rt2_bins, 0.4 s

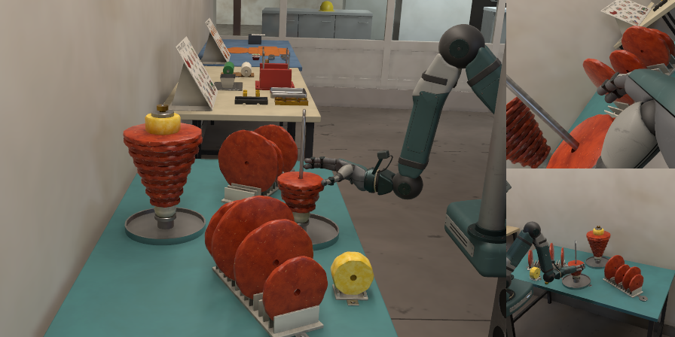R 270 503 171, -18 98 -7, 98 19 3, 96, tips 15 -26 115, 21 119 115, 4 120 117. Base. Camera -1192 710 665, 95 -3 -31, -3 -100 2

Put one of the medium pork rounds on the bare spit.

0 172 120 145 111 130 108 0 128 132 130 128 124 130 128 125 130 128 128 128
